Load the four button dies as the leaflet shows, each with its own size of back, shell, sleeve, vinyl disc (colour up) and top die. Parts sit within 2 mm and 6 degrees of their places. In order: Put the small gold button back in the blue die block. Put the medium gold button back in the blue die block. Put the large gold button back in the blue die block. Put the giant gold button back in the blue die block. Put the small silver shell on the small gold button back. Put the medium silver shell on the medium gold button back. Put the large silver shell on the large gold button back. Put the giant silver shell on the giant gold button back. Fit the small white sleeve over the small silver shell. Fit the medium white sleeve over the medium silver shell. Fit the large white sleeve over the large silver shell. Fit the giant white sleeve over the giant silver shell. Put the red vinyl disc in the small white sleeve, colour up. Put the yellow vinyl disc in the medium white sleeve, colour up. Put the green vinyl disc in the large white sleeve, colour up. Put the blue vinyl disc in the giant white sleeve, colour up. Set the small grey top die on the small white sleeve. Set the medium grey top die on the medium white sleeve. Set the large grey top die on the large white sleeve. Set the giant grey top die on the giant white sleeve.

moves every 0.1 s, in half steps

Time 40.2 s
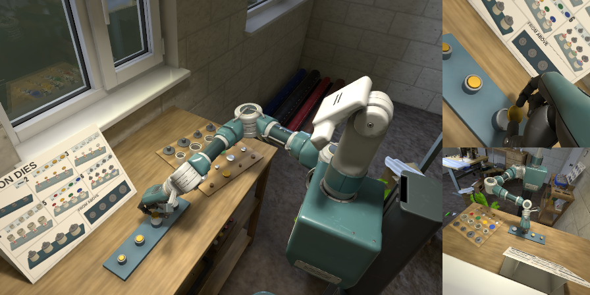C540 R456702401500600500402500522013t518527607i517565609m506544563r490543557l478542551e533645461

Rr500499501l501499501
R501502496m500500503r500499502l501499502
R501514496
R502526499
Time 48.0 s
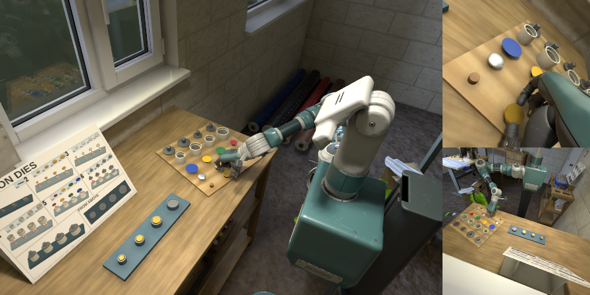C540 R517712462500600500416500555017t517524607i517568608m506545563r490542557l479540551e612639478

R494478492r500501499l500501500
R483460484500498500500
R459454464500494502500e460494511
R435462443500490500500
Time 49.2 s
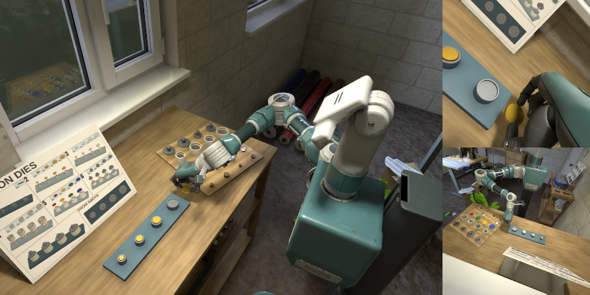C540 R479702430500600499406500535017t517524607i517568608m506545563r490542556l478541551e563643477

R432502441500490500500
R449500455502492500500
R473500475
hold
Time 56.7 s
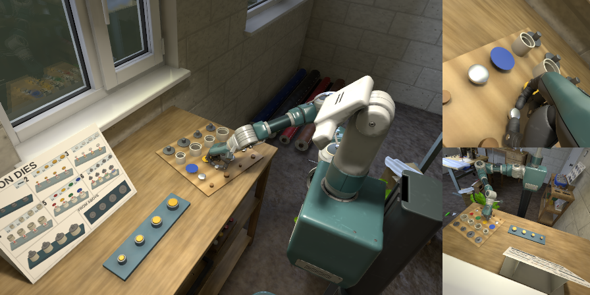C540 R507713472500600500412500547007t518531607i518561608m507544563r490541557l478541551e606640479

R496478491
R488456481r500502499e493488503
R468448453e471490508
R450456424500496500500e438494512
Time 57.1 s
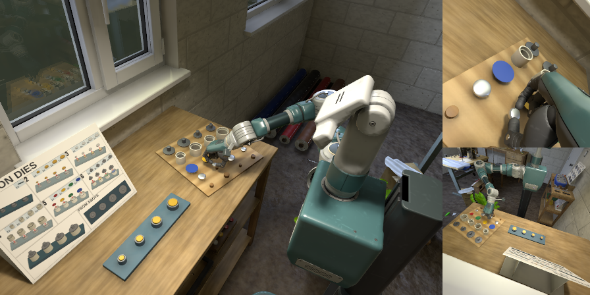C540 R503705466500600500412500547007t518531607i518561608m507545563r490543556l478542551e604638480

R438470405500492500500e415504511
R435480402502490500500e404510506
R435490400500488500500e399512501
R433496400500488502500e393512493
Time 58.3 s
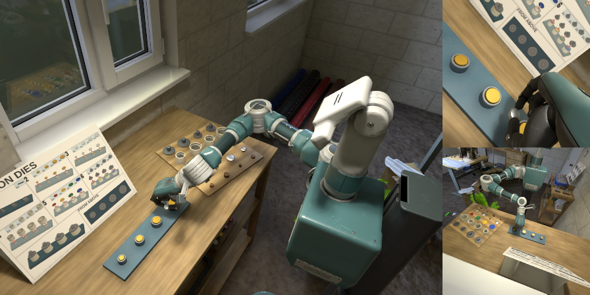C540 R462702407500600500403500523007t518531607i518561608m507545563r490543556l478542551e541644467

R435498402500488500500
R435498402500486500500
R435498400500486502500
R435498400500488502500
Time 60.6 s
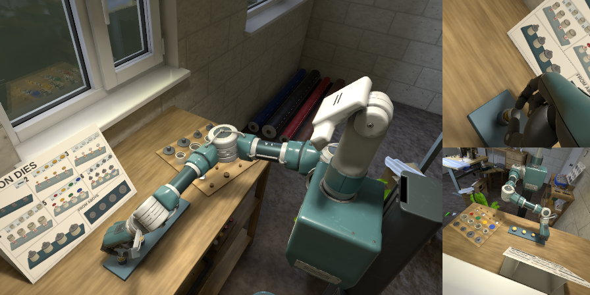C540 R436706367500600500400500507007t518531607i518561608m507545563r490543556l478542551e511648431

R503516497
R500510498
R500504500
hold
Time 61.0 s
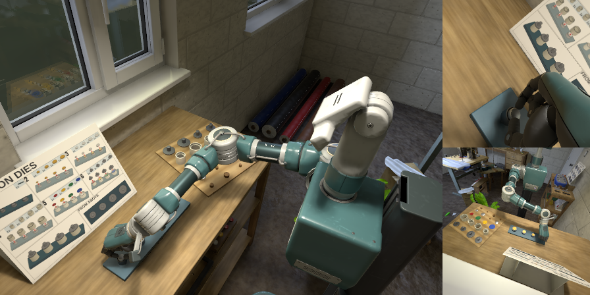C540 R436709367500600500400500507007t517531607i518561608m507545563r490543556l478542551e511650431

hold
R502500499t500503498i501496498
Rt500499500i500499500
R502498499i500501500
Rt500498500i500502500
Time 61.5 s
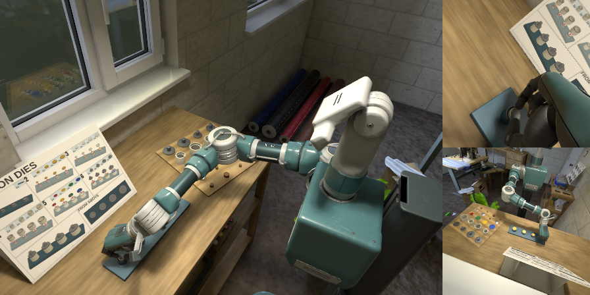C540 R436709367500600500400500507008t517531607i518561608m507545563r490543556l478542551e511650431

Rt500497500i500503500
Rt500494500i499507500m500499504r500498503l501498502
Rt500496500m500499506r500499503l501498503
Rm500500506r500498506l500498506
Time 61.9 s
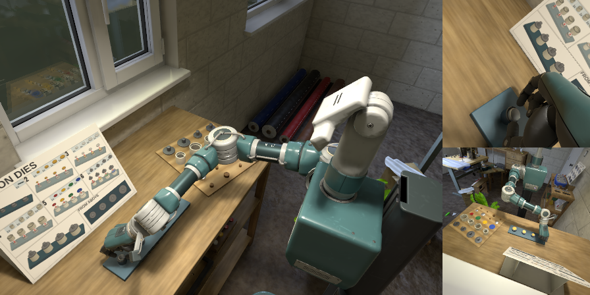C540 R436708367500600500400500507015t517526607i517567608m507544566r490542558l479540553e511650431

R502496500t500499500m500500506r500500504l500499505
R510482511t500497500i500503500m500500506r500499503
R521466525i500503499r500500502
R541464553500502500500r500500502l500500502
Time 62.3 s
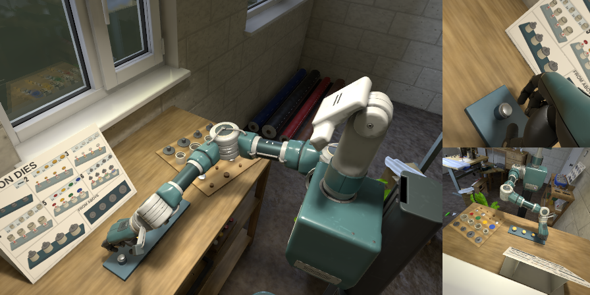C540 R438704370499600500400499507020t517523607i517571608m507544574r490541563l478539558e512648434

R560474578500504500500r500500502
R570486593500508498500r500500502
R574492596500510498500l501500501
R574496594500512498500r500499501
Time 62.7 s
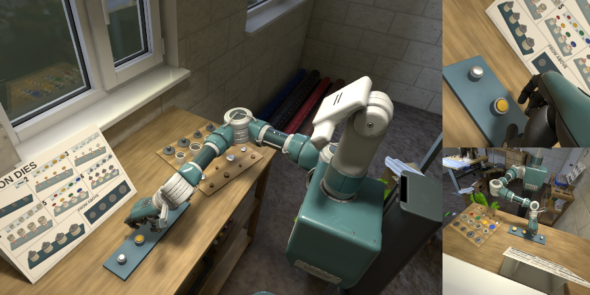C540 R452701389500600500401500513020t517522607i517571607m507544574r490541565l479539560e523644451

R574498596500514498500r500499501
R572500595500514498500
R572500593500516498500
R572500593502516500500
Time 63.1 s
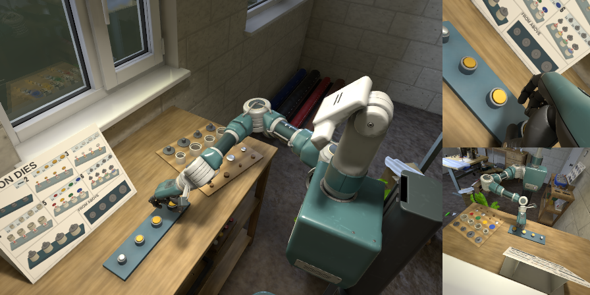C540 R467701409500600500403500524021t517522607i517571607m507544574r490540566l479539560e540643467

R572500593502516500500
R572500593500516498500
R572498593500516498500
R572498593500516498500
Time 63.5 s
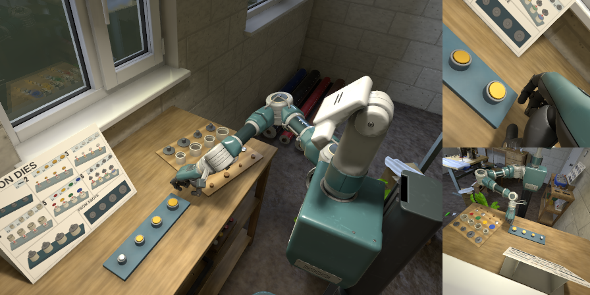C540 R482701428499600500406499534021t517522607i517571607m507544574r490540566l479539560e561642477

R572500593500514498500
R572500595500514498500
R572498595502516499500
R572498593502516500500
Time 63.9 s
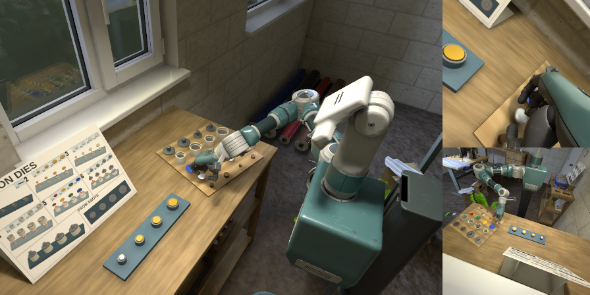C540 R495701446500600500410500543021t517522607i517571607m507544574r490540566l479539560e585640481

R570498593500516500500
R572498595500516500500
R572498595500516498500
R572498593502516499500
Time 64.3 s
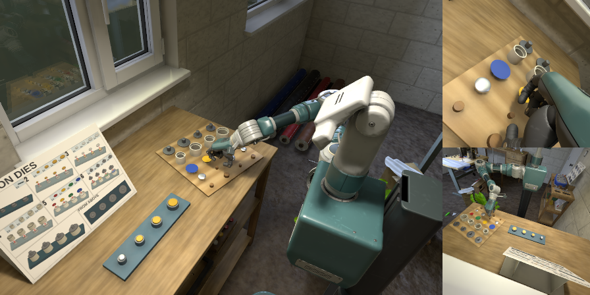C540 R511701468500600500416500554021t517522607i517571607m507544574r490540566l479539560e608637479

R572500593502516499500
R572500593500516500500
R572500595500514500500
R572502593502512500500
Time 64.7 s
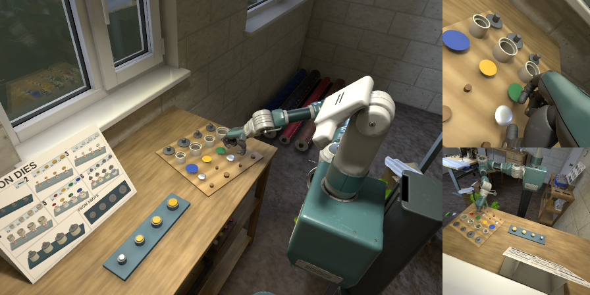C540 R524701485500600500421500562021t517522607i517571607m507544574r490540566l479539560e624635473

R571506589502508499500
R559510574500506498500e540496479
R543514553500504500500e524500487
R522510528e512502495
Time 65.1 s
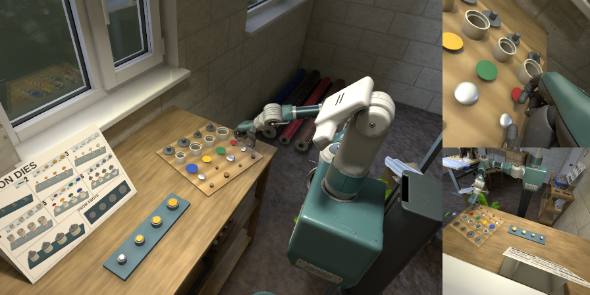C540 R536704501500600500424500565021t517522607i517571607m507544574r490540566l479539560e633633468

Re505500497
hold
R501500496
R500502498
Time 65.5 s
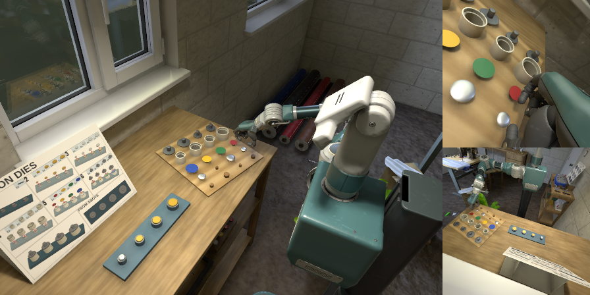C540 R537704502500600500424500565021t517522607i517571607m507544574r490540566l479539560e633633468

R503514497
R503528495
R503534495
R501532494
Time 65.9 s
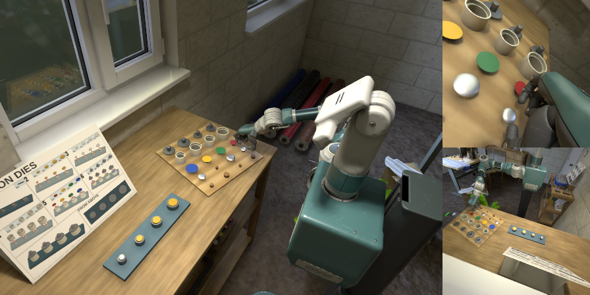C540 R537709502500600500424500565021t517522607i517571607m507544574r490540566l479539560e632633468

R501524496
R501518496
R500510498
hold
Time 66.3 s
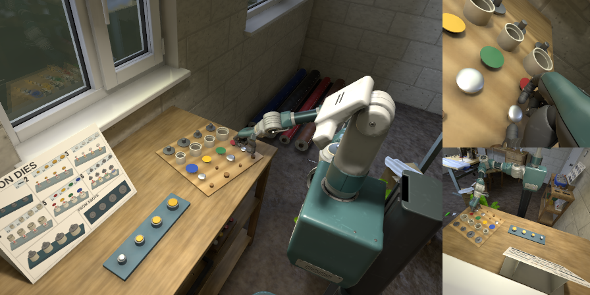C540 R537713502500600500424500565021t517522607i517571607m507544574r490540566l479539560e631634469

hold
Rt500503500i500498501
Rt500505500i500495501
Ri500495500
Ri500494500
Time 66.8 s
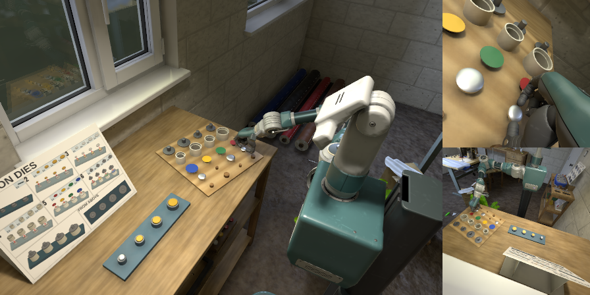C540 R537713502500600500424500565015t517526607i517567608m507544574r490540566l479539560e631634469

Rt500502500i501494500
hold
hold
Rt500500499i500498498l500500499
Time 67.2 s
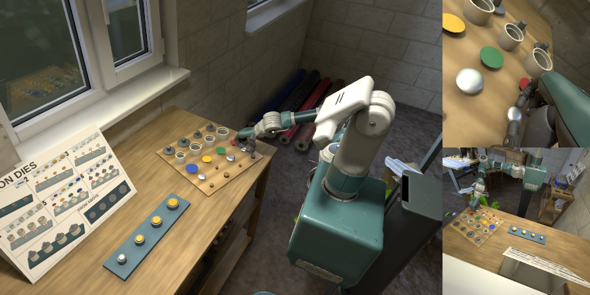C540 R537713502500600500424500565012t517527607i518563609m507544574r490540566l479539560e631634469

Rt500502498i500496497m500500498r500500498l500500498
Rm500500497r500500497l500500497
Rt501505498i501495498m500500497
Rt500505498m500500497r500500497l501500497
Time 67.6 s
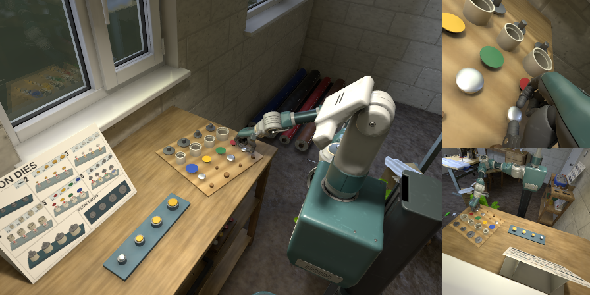C540 R537713502500600500424500565011t518528607i518563608m507544571r490540563l479539557e631634469

Rt500505498i501493498m500500497r500500497
Rt500505497m500500497l501501498
Rm500500497r500500497l500501498
hold
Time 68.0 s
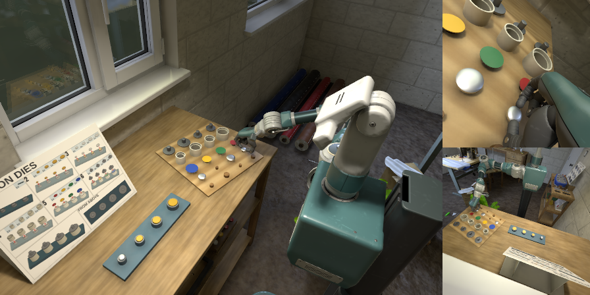C540 R537713502500600500424500565011t518528607i518564608m507544567r490540560l479540554e631634469

Rt500505497m500500497r500501497l500500498
hold
Rm500500497l500501498
R499498496
R496478493m500501498r499501499
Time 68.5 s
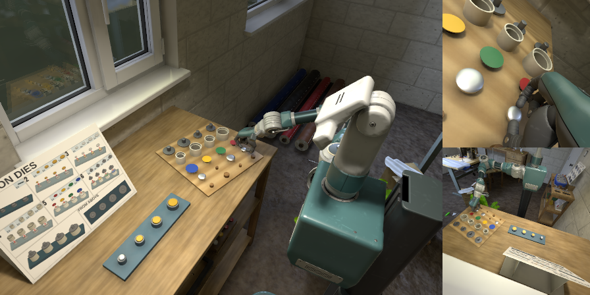C540 R537713501500600500424500565011t518528607i518564609m507544564r490541557l479541552e631634469

R488456483
R467448457500498500500
R445454429500496500500i502492496r500501499l500501499
R431468412500492500500
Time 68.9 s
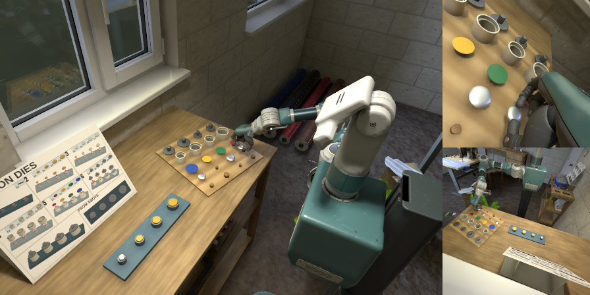C540 R531704494500600500424500564011t518528607i518564609m507545562r490542557l478541551e630634470

R430480407500490500500
R430490407500486500500
R428494407498484500500
R428498405498484500500
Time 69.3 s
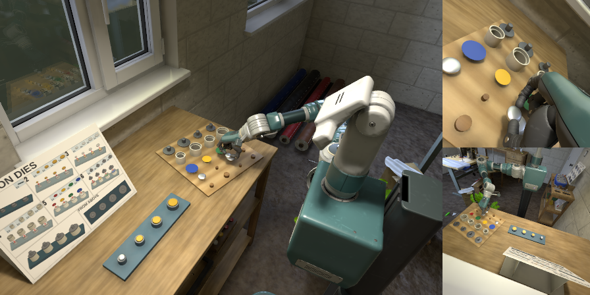C540 R519701478500600501419500558011t518528607i518564609m507545562r490542556l478542551e617636476

R428498405500484502500e412508526
R428498405500482502500e409506521
R428498407500482500500e401506518
R430502405498484500500e395512510
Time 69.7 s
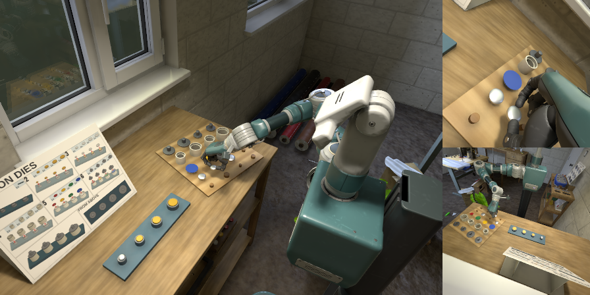C540 R504701459500600500412500548011t518529607i518564609m507545562r490542556l478542551e597638481

R430498405500484500500e392512503
R430498405500484502500e394508497
R430498405500484502500e392510489
R430500407500484500500
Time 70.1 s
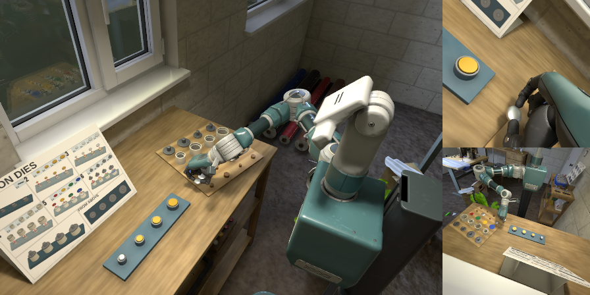C540 R489701440500600500408500538011t518529607i518564609m507545562r490542556l478542551e575640480

R428498405500482500500
R430500407500482502500
R430498407500484502500
R430498407500484502500
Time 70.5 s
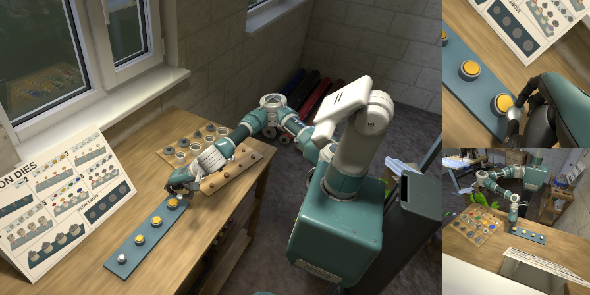C540 R473701419500600500403500526011t518529607i518564609m507545562r490542556l478542551e553643474

R428498405500484500500
R430500405500484500500
R430498405500486502500
R432498408500488502500
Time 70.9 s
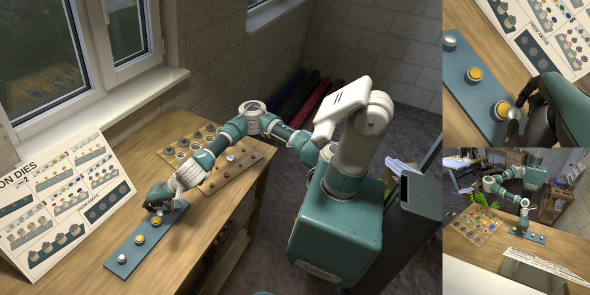C540 R458701400501600500401501515011t518529607i518564609m507545562r490542556l478542551e534644462

R433500410500490502500
R444502425500492502500
R458502443
R477500468
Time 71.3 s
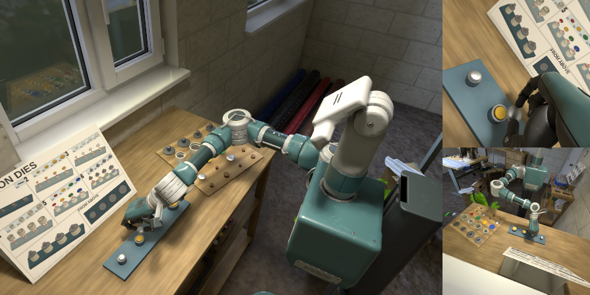C540 R447701386501600500400501509011t518529607i518564609m507545562r490542556l478542551e521645449

hold
hold
hold
hold
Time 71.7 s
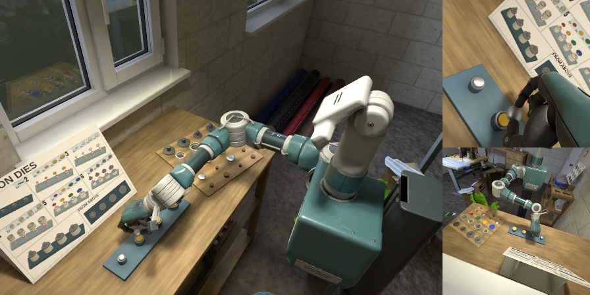C540 R445701384500600499400500509011t518529607i518564609m507545562r490542556l478542551e520645448

R503514497
R505530497
R507534497
R505526497
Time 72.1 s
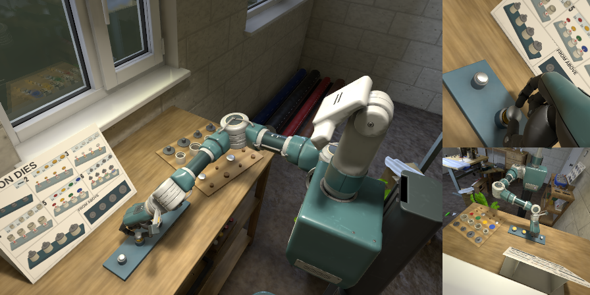C540 R445706384500600499400500509011t518529607i518564609m507545562r490542556l478542551e521648447

R503518497
R501512496
hold
hold
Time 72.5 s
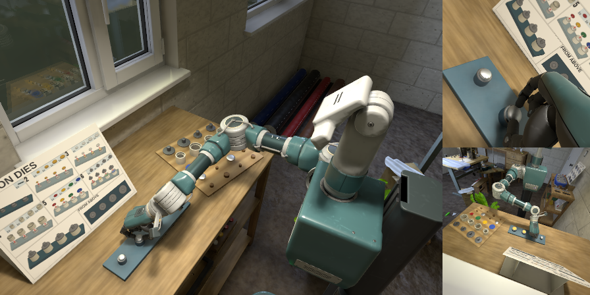C540 R445708384500600499400500509011t518528607i518564609m507545562r490542556l478542551e521649447

hold
R500500498t500503498i501493496r500501500
Rt500501500i500497499
R502498499t500499500i500501500r500499500
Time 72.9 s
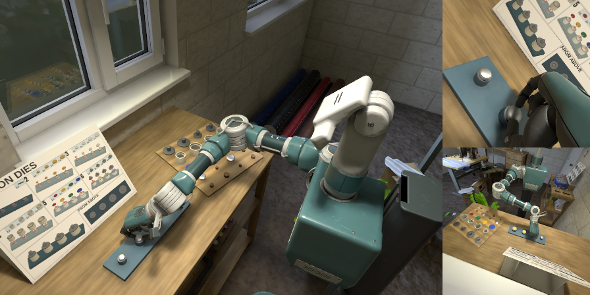C540 R445709384500600499400500509011t518528607i518564608m507545562r490543556l478542551e521649447

Rr500499500
Rt500498500i500503500
Rt499495500i499506500m500499503r500499502l500499502
Rt499495500i499507499m500499506r500499503l500499503
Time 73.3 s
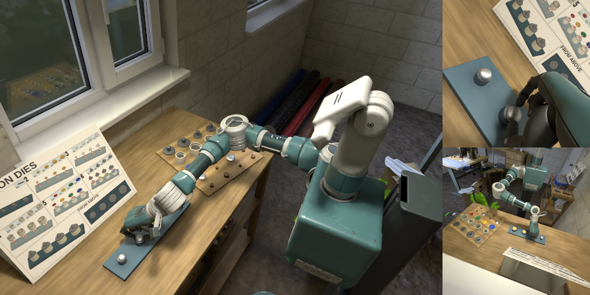C540 R446708384500600499400500509015t518526607i518567608m507545563r490542556l478542551e521649447

Ri499505499r500499507l501498506
Rm500500506r500499506l500499504
Rm500500506
R503490503t499497500i499503500r500500502l500500502
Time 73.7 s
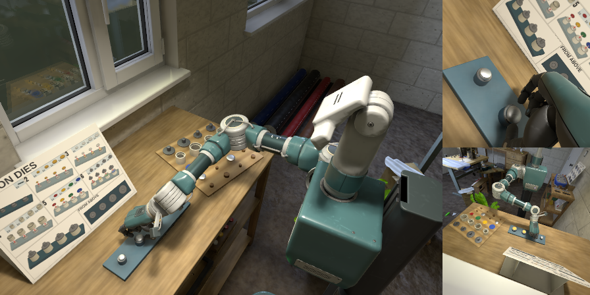C540 R446708384500600499400500509021t517522607i517572608m507544571r490540563l478540556e521649447

R509474513r500500502
R523466534m500500501r500500502
R541470561500502498500l501500501
R554480583500504498500r500500501
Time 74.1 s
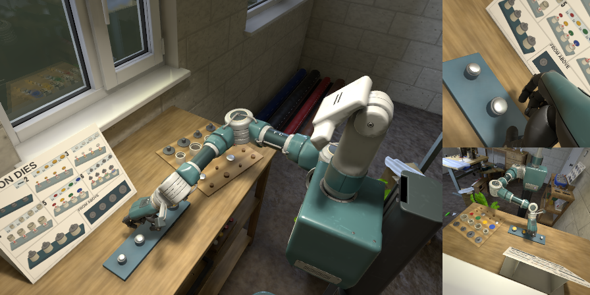C540 R449704388500600500400500509025t516520607i516574608m507544574r490540565l478540558e526645454

R558488592500506500500l500500501
R560494592500506500500l500499501
R559498590500506498500
R559498590500506498500
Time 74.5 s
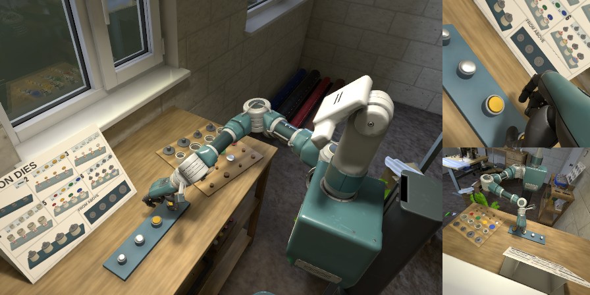C540 R460701407500600499401500513025t516519607i516575608m507544574r490540566l478539559e542643468

R559498590502506499500
R560498592502508499500
R560500592500508498500
R560500592500508500500
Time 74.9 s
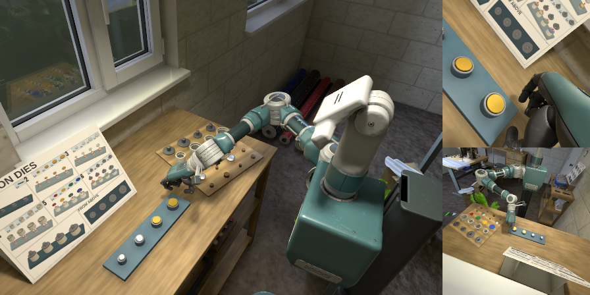C540 R474701429500600500402500519025t516519607i516575608m507544574r490540566l479539559e562641477

R560502592500506500500
R559502590502506499500
R557506590500506498500e596482512
R551508578500506500500
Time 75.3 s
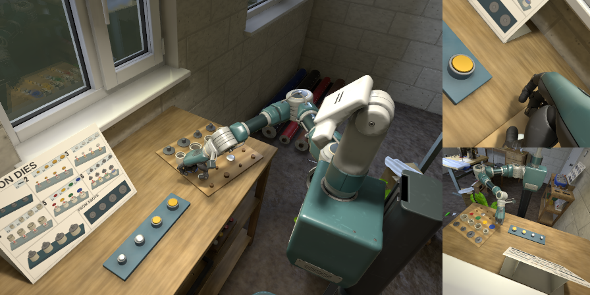C540 R486702448501600500403501523025t516519607i516575608m507544574r490540566l479539559e582639481

R540512563
R526514537
R511508515
hold
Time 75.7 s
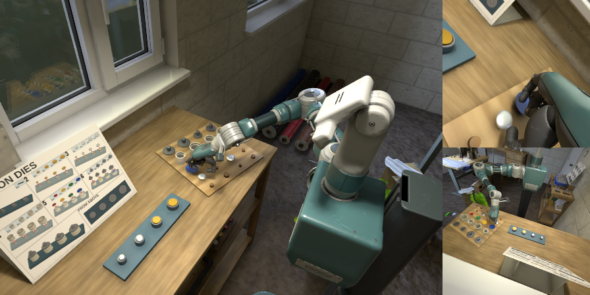C540 R492704457500600500403500525025t516519607i516575608m507544574r490540566l479539559e591638481

R500498498
hold
R502506499
R503522497502502500500
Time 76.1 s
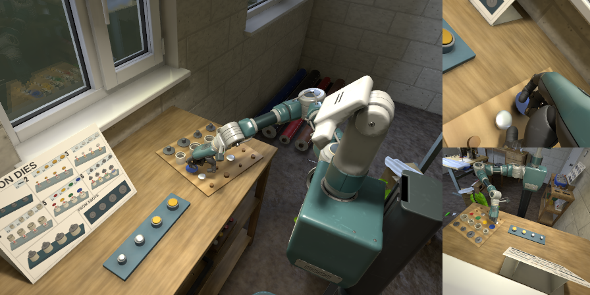C540 R492705457500600500403500525025t516519607i516575608m507544574r490540566l479539559e591639481

R505532497
R505532497
R503526497
R501520496
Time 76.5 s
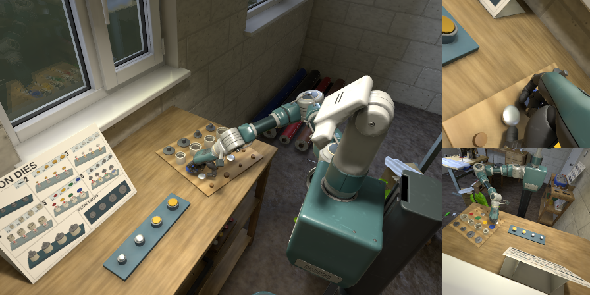C540 R492711457500600500403500526025t516519607i516575608m507544574r490540566l479539559e590641481

R500512498
R500506498
hold
hold
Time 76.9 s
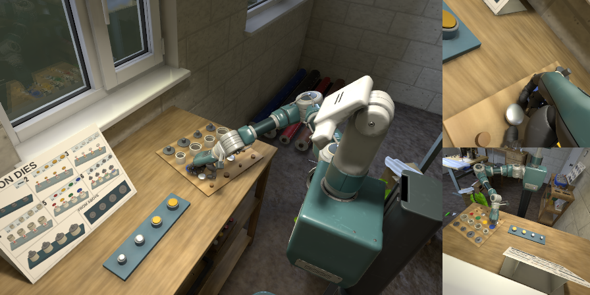C540 R492713457500600500403500526025t516519607i516575608m507544574r490540566l479539559e590641481

Rt501504499i501495500
hold
Rt501504500i501495500
Ri500495500
